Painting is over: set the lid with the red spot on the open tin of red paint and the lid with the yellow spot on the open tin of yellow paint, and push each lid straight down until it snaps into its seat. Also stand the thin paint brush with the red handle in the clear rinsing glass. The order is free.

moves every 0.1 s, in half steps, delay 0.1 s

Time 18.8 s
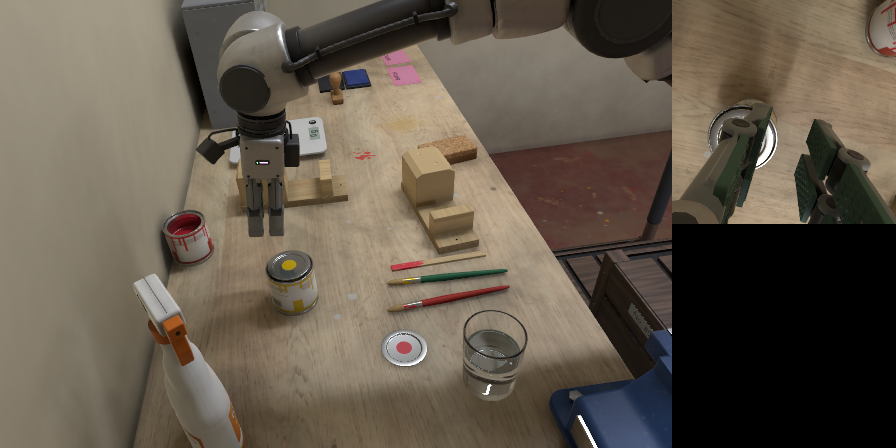C538 R456618407481598498490500600051

R411498572496500534526
R411502572496500536500
R411510572496500536500
R418518565498500534500
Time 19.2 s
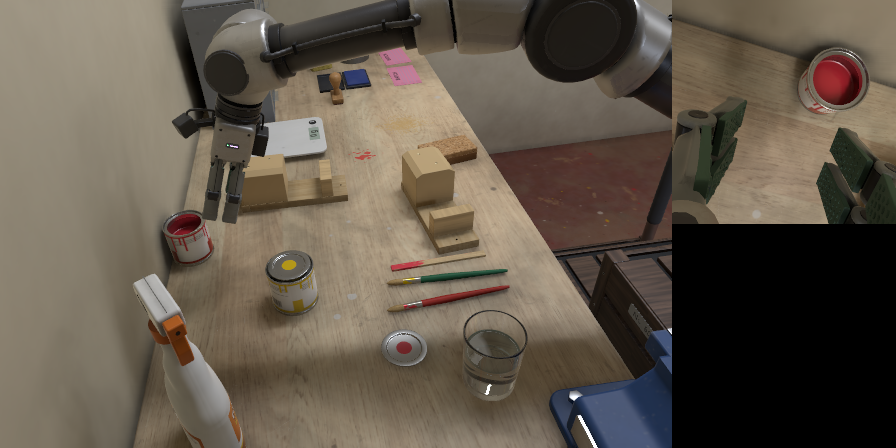C538 R437618422459591495490501600068

R444536546499500522500
R473548521499500512500
R493536505
R500512502
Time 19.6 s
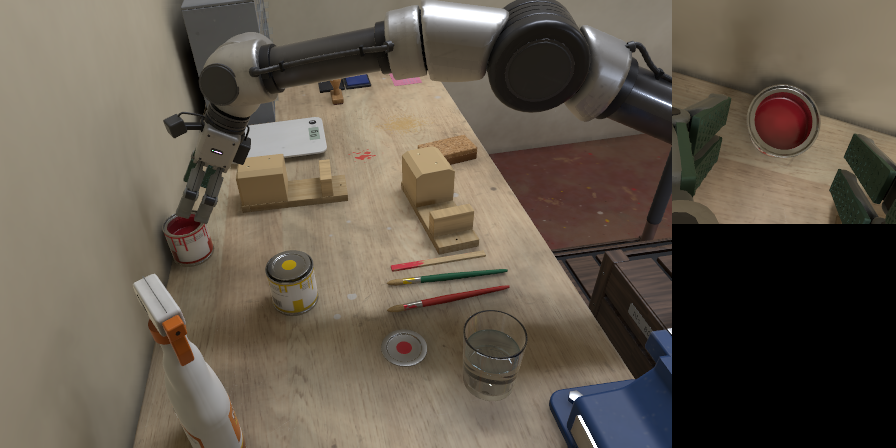C538 R427626429448585494490501600088

hold
hold
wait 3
R502498498
hold
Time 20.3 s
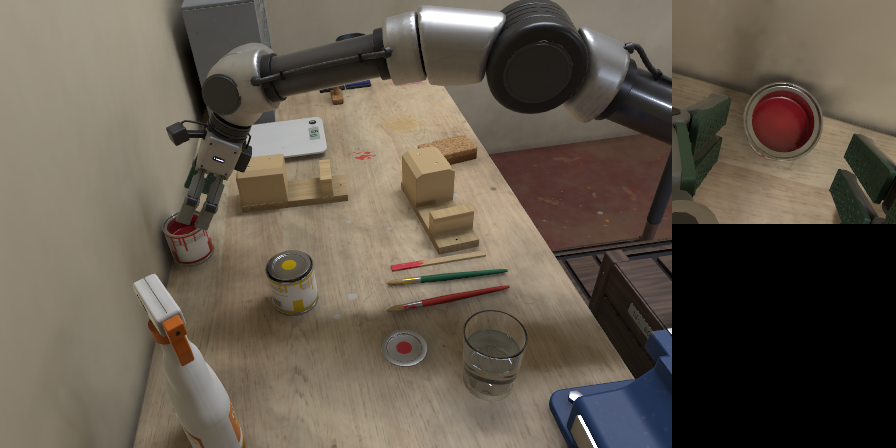C538 R427627429447585494490500600088

R502496498
hold
hold
R492516501
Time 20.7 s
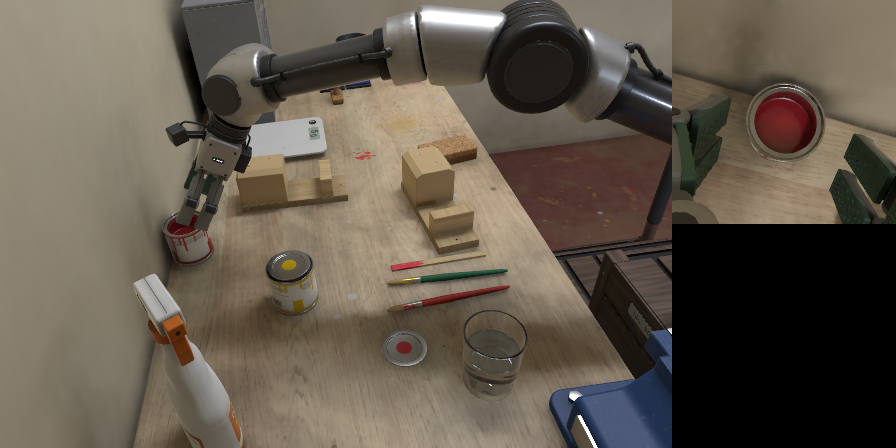C538 R427627429447585494490500600088

R480534500
R476542499
R478534499
R482528500
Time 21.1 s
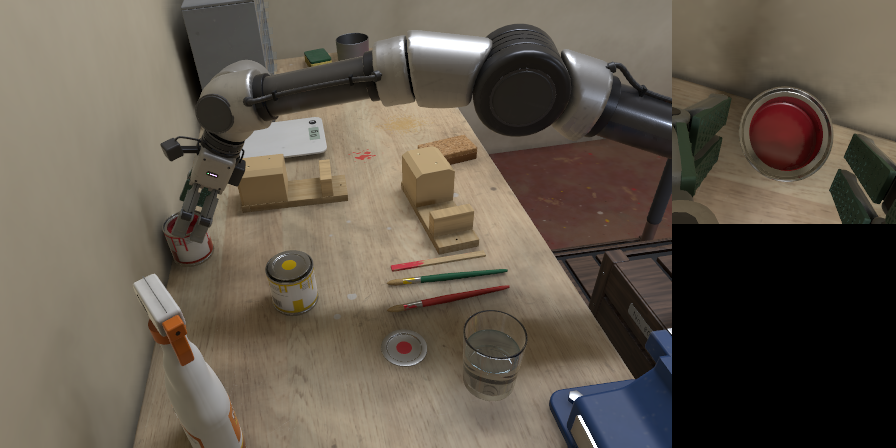C538 R422634429448585494490500600088

R484526500
R492514501
hold
hold
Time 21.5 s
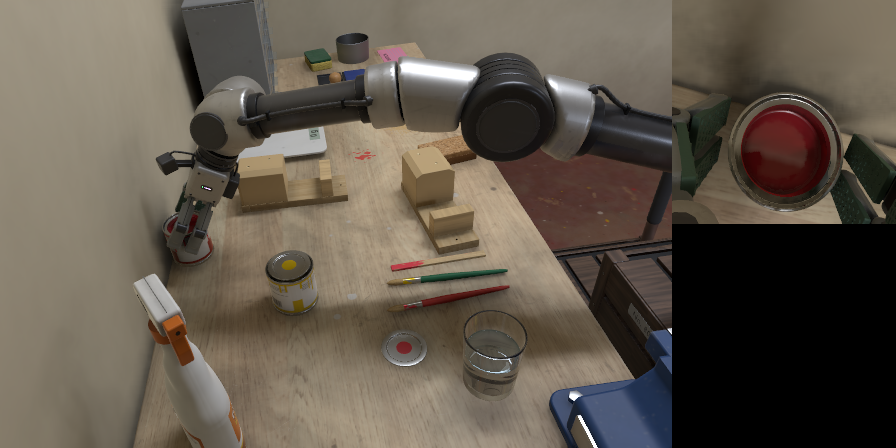C538 R420638428447585494490500600088

hold
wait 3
R502496502
hold
hold
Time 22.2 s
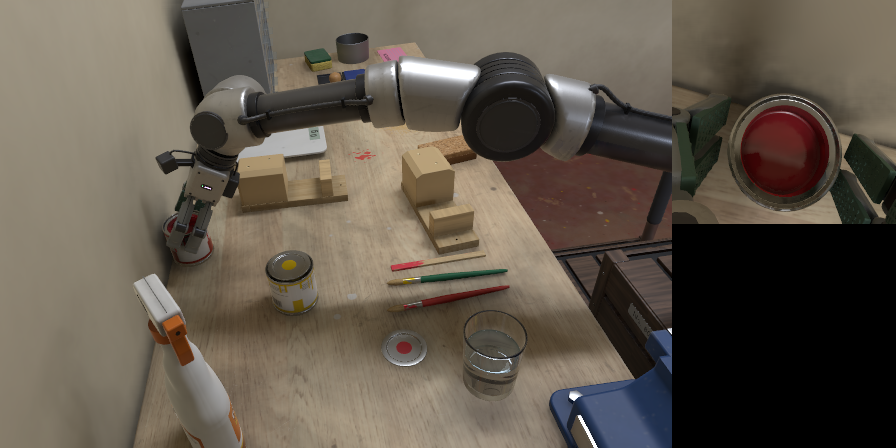C538 R420638428447585494490500600088

R504498502
hold
R504498502500500500475
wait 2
R502496500
hold
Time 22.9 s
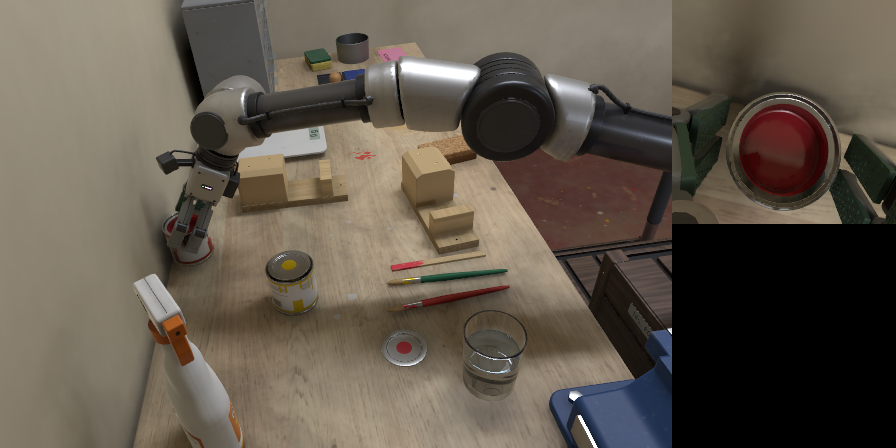C538 R420638429447585494490500600077

hold
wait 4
R510490501
R520486498
R530486498
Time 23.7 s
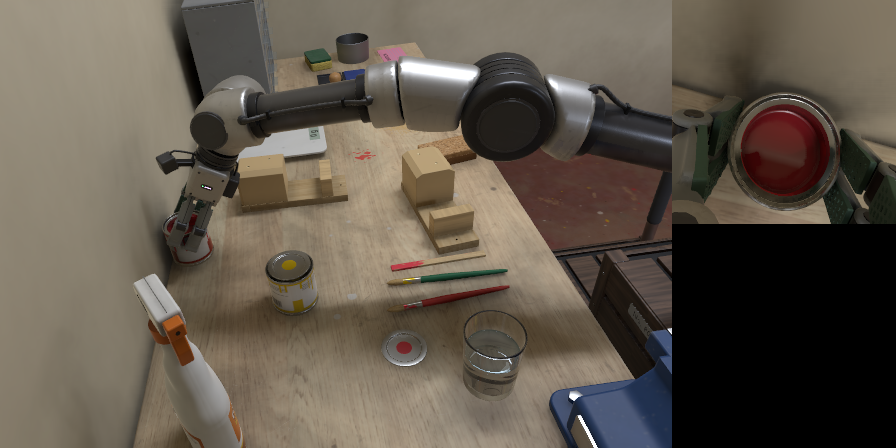C538 R420638428447585494490500600071

R537492494
R539494495
R539494495
R531500496
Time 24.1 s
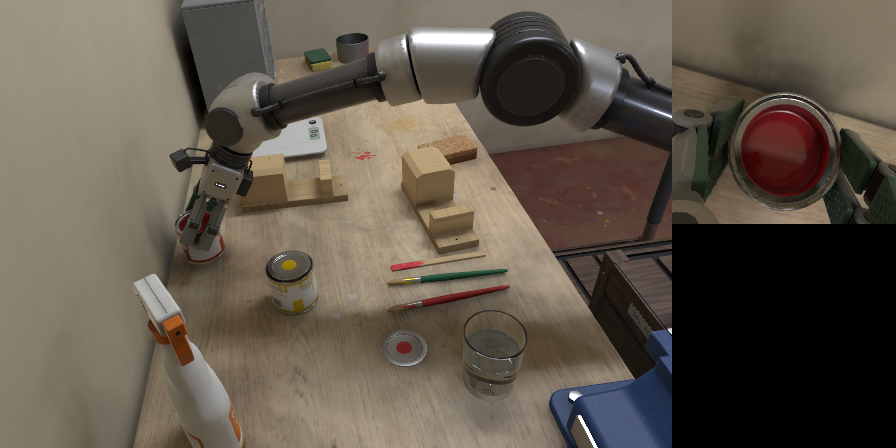C538 R427637427447585495490500600071

R520508498
hold
hold
hold
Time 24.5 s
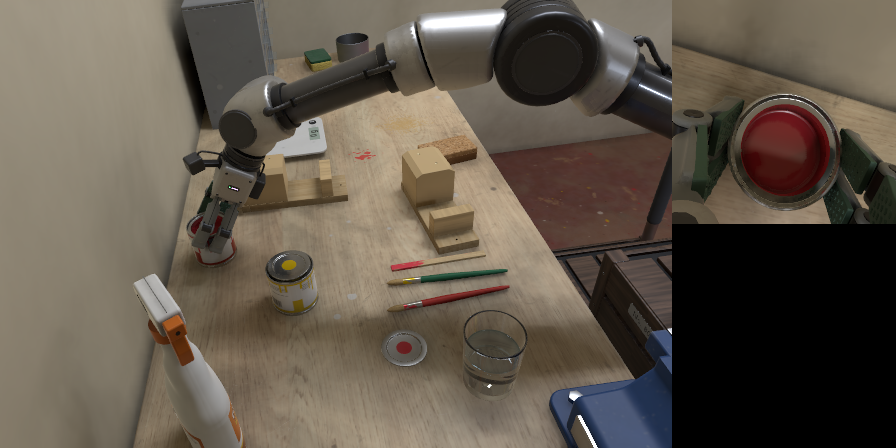C538 R431638427447585495490500600071

R502498500500500500513
hold
hold
hold
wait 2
